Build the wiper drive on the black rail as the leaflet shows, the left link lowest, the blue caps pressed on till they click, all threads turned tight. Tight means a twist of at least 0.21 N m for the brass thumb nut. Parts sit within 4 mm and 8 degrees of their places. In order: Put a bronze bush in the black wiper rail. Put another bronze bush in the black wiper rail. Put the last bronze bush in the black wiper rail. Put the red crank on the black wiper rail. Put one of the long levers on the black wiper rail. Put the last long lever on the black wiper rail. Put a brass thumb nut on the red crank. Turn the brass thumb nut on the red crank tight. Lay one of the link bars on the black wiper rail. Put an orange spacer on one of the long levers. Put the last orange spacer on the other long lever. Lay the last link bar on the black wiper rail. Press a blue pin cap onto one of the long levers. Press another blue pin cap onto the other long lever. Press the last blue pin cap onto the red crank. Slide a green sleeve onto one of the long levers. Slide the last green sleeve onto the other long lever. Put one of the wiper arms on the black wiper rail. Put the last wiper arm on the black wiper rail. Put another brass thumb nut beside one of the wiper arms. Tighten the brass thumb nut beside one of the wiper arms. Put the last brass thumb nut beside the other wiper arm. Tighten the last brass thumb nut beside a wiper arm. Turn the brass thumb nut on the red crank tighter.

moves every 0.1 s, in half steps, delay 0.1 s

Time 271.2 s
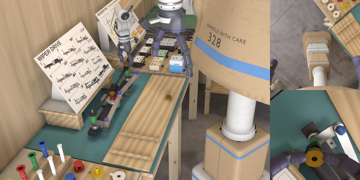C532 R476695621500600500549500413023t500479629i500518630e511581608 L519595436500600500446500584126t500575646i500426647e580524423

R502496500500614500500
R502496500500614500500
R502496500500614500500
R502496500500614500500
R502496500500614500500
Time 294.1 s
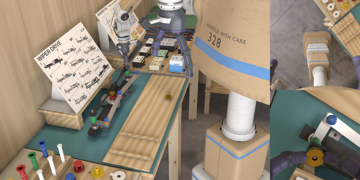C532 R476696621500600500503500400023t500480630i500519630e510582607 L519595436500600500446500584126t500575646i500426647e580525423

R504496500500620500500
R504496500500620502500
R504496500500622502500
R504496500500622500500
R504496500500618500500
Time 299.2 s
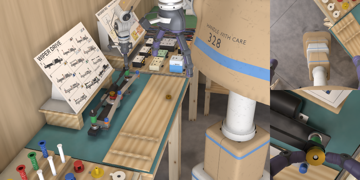C532 R476696621500600500491500600027t500479630i500522631e507580605 L519595436500600500446500584126t500575646i500426647e580525424

Rt500501498i500494497
Rt500505496i500489494
Rt500509496i500486493
hold
Rt500509496i500486494
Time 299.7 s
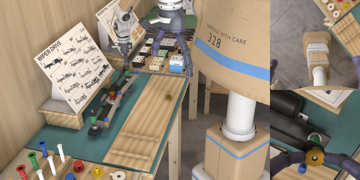C532 R476696621500600500491500600024t500479629i500520629e507580605 L519595436500600500446500584126t500575646i500426647e580525424

hold
hold
R504494498500546500500t500511495i500483492e506506504
R504494498500594500500t500517491i500474485
R504496498500616500500t500518490i500472482
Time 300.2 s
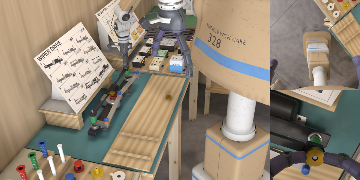C532 R476696621500600500514500599023t500480629i500520630e508580605 L519595436500600500446500584126t500575646i500426647e580525424

R504496498500616500500t500518489i500471481
R504496498500618500500t500519489
R504496498500616500500
R504496498502614500500
R504496498502616500500
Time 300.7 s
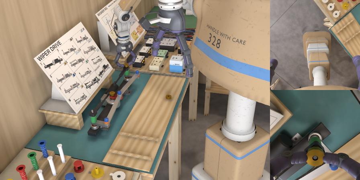C532 R476696621500600500594500535021t500481629i500519629e509581606 L519595436500600500446500584126t500575646i500426647e580525424

R504496498500616500500
R504496498500618500500
R504496498500618500500
R504496498500614500500
R504496498500616500500
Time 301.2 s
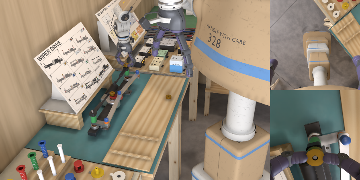C532 R476696621500600500576500435021t500481629i500519629e509581606 L519595436500600500446500584126t500575646i500426647e580525424

R504496498500620500500
R504496498500616500500
R504496498500616500500
R504496498500618500500e506510504 Le496502508
R504496498500616500500
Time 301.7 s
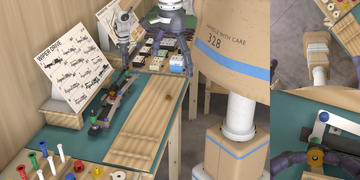C532 R476697621500600500478500402021t500481629i500519629e510582607 L519595436500600500446500584126t500575646i500426647e580525424

R504494498500616502500t500517489i500474484
R504496498500616500500t500516491i500476487
R502496498500616500500t500512493i500481490
R502494498500608500500t500509496i500485494
R502496500500572502500t500511494i500483492
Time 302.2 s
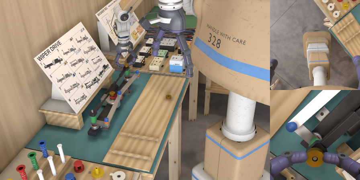C532 R476696621500600500404500472021t500481629i500518630e511583607 L519595436500600500446500584126t500575646i500426647e581525424

Rt500513493i500480490
R504496500500506500500t500515491i500477487
Rt500517490i500475485
Rt500519488i500472482
Ri500471481
Rt500519488
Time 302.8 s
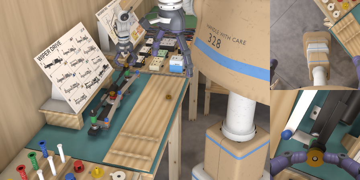C532 R476696621500600500400500492021t500481629i500519630e511583608 L519595436500600500446500584126t500575646i500426647e580525424

R504496502
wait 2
R504496502500528500500
R504496502500552500500
R504496502502542500500
hold
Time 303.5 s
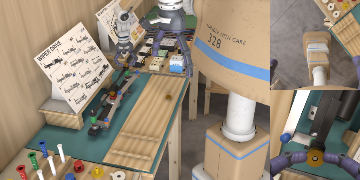C532 R476696621500600499400500509021t500481629i500519630e511583608 L519595436500600500446500584126t500575646i500426647e581525424

hold
hold
R504496502500530500500
R504496502500552500500
R504496502500542500500
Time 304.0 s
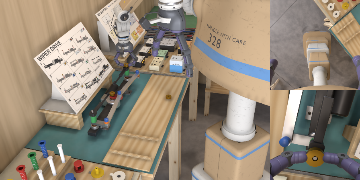C532 R476696621500600500402500522021t500481629i500519630e511583608 L519595436500600500446500584126t500575646i500426647e581525424

hold
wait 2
Rt500510495i500484492
Rt500499500i500499500
Rt500498500i500501500
Rt500496500i500503500
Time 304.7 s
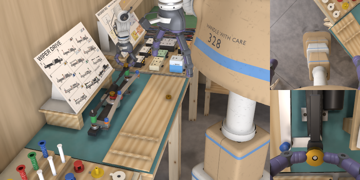C532 R476696621500600500408500538024t500480630i500520630e511584608 L519595436500600500446500584126t500575646i500426647e581525424

R504496498t500494501i500506500
Rt500493501i500506500
Rt500497500
Ri500501500
hold
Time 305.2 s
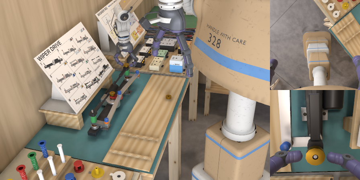C532 R476696621500600500408500539038t500472630i500527631e512583608 L519595436500600500446500584126t500575646i500426647e581525424

Rt500501500
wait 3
R504484498
R506470498500498500500
R516462493500488500500
R527462483500474500500
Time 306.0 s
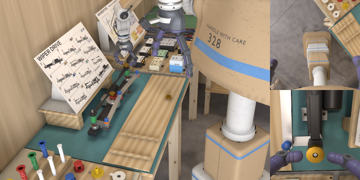C532 R476694621500600500408500539037t500473630i500526631e513582609 L519595436500600500446500584126t500575646i500426647e581525424

R545476470500452500500e537476516
R564496457500432500500e532476511
R570516453498426500500e516484505
R572530455498426498500e502494500
R570536453498424500500e498506500
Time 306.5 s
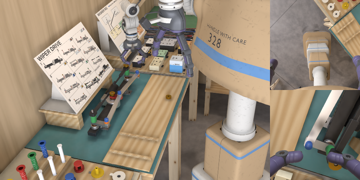C532 R488691613500600501400500493037t500473630i500526631e521575611 L519595436500600500446500584126t500575646i500426647e580525424

R570538451500424500500t500499500i500501500
R570536453500424500500
R570538453500424500500
R570538453500424500500
R570538453500424500500
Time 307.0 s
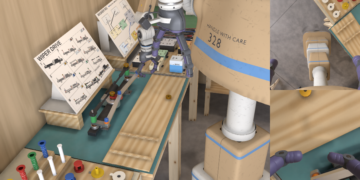C532 R506702600500600500429500430038t500472630i500527631e518577611 L519595436500600500446500584126t500575646i500426647e580525424

R570538453498424500500
R570538453498424500500
R566536459500432500500
R556532464500442500500
R539524474500460500500
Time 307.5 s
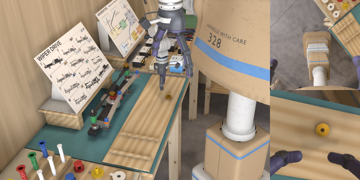C532 R523713588500600500489500401038t500472630i500527631e509590606 L519595436500600500446500584126t500575646i500426647e580525424

R525514485500474500500
R514504493e502510500
hold
R504498500
R500498500500500502500
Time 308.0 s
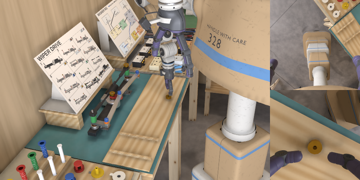C532 R529717584501600500510500401038t500472630i500527631e507597604 L519595436500600500446500584126t500575646i500426647e580525424

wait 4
R502498498
hold
hold
R502498500
hold
hold
R502508498
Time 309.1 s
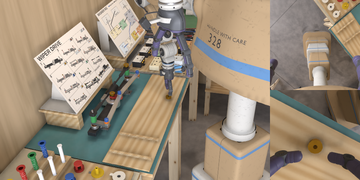C532 R529717584500600500510500401038t500472630i500527631e507597604 L519595436500600500446500584126t500575646i500426647e580525424

R502520498
R504532498
R504538500
R504532500
R502518500
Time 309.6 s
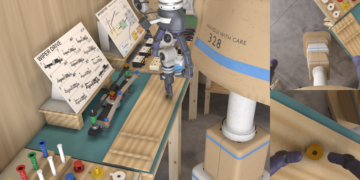C532 R529724584500600500510500401038t500472630i500527631e506604601 L519595436500600500446500584126t500575646i500426647e580525424

R502506500
hold
hold
Rt500506500i500495500
R502498498
Ri500495500
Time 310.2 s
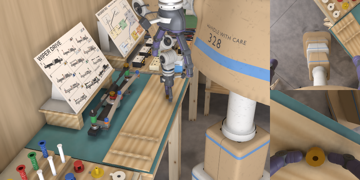C532 R529726584500600500510500401037t500474630i500527631e506606600 L519595436500600500446500584126t500575646i500426647e580525424

Rt500502500i500495500
Ri500495500
Rt500497500i500495500
Rt500500499i500496498
Rt500504497i500493496
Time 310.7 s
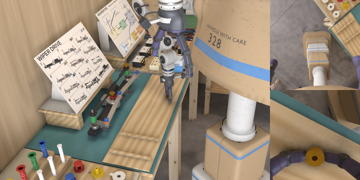C532 R529726584500600500510500401026t500477630i500520631e506607600 L519595436500600500446500584126t500575646i500426647e580525424

Rt500508496i500490494
hold
Rt500508497i500489495
Ri500489496
hold
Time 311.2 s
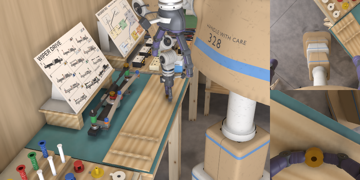C532 R529727584500600500510500401023t500479629i500518629e506607600 L519595436500600500446500584126t500575646i500426647e580525424

R504494500
R502484500
R500474498500496500500
R490464490500486500500
R479458481500472500500
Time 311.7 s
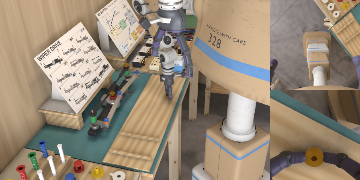C532 R529724584500600500511500401023t500479629i500518630e506604601 L519595436500600500446500584126t500575646i500426647e580525424

R459458468500452500500
R446464458500438500500
R438466453500428500500
R436468453500426500500
R436468451500426500500
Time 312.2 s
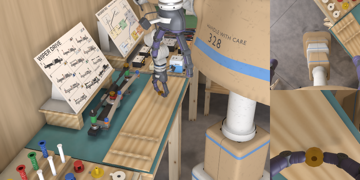C532 R517714575500600500554500416023t500479629i500518630e505595603 L519595436500600500446500584126t500575646i500426647e580525424

R438470453502428500500
R436468451502426500500
R438468451500430500500
R438468451500428500500
R438468451502428500500
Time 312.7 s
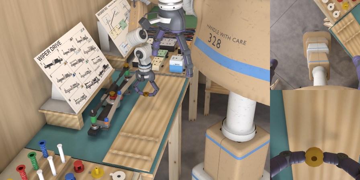C532 R499707563500600499595500469023t500479629i500518630e501595600 L519595436500600500446500584126t500575646i500426647e580525424

R438468451502428500500
R438468451500428500500e465504464
R438468453500428500500e464500460
R438468453502428500500
R438468451502426502500
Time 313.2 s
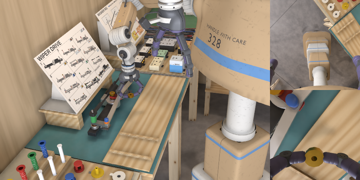C532 R481699550500600499594500535023t500479629i500518630e493596592 L519595436500600500446500584126t500575646i500426647e580525424

R438468451500428502500
R438468451500428500500
R440468451500428500500
R438466451500426502500
R440466451500426502500
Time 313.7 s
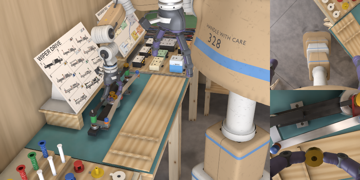C532 R464691538501600500551500586023t500479629i500518630e484596580 L519595436500600500446500584126t500575646i500426647e581525424

R440468451500428500500
R440472453500428502500
R448486460502436502500
R455498464500446502500
R469506475500462502500
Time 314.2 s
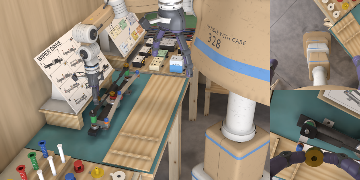C532 R447685526501600500489500599023t500479629i500518630e477594564 L519595436500600500446500584126t500575646i500426647e581525424

R483508485500476502500
hold
R502500498t500507497i500488494
R504496500500500502500
R504496500
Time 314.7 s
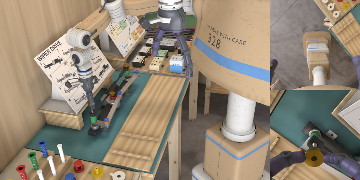C532 R442687522501600500469500595023t500479629i500518630e476594557 L519595436500600500446500584126t500575646i500426647e581525424

hold
R504498500
R504506500
R504514500
R504520500
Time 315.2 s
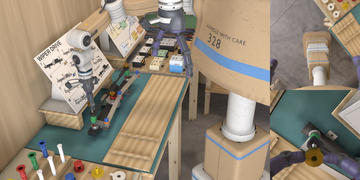C532 R442688522500600500469500595023t500479629i500518630e476595557 L519595436500600500446500584126t500575646i500426647e581525424

R504522500
R504520500
R504514498
R504510498
R506510500
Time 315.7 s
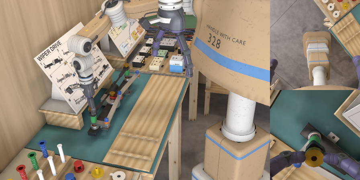C532 R442694522500600500469500595023t500479629i500518630e476598555 L519595436500600500446500584126t500575646i500426647e581525424

hold
R504498500
hold
hold
R504496500500546500500t500509497i500486493
R504496500500592500500
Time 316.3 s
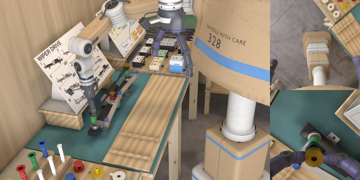C532 R442696522500600500472500596023t500479629i500518630e476599554 L519595436500600500446500584126t500575646i500426647e581525424

R506496498500614500500t500510496i500485492
R504496498500614500500
R504496498500614500500
R506496498500612500500
R506496498500612500500
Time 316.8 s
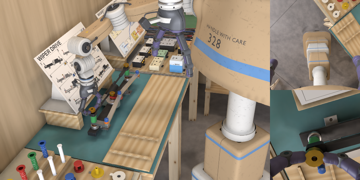C532 R442696522500600499567500574022t500480630i500518630e477603555 L519595436500600500446500584126t500575646i500426647e581525424

R504496498502612500500
R504496498502612500500
R504496498500614500500
R504496498500612500500e500502492
R504496498500612500500
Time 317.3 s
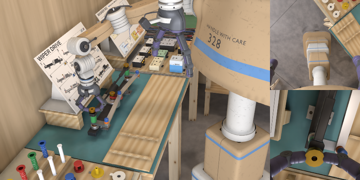C532 R442696522500600500598500480022t500480630i500518630e478607555 L519595436500600500446500584126t500575646i500426647e581525424

R504496498500612500500e498496492
R504496498500614500500
R502496498500614500500e498498490
R502496498500614500500
R502496498500612500500e500498492
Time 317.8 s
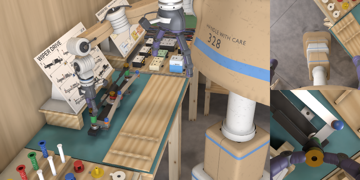C532 R442696522500600500532500405022t500479630i500518630e478606555 L519595436500600500446500584126t500575646i500426647e581525424

R502496498500612500500
R502496500500614500500e500498494
R502496500500614500500
R502496500500614500500e500496496
R502496500500612502500
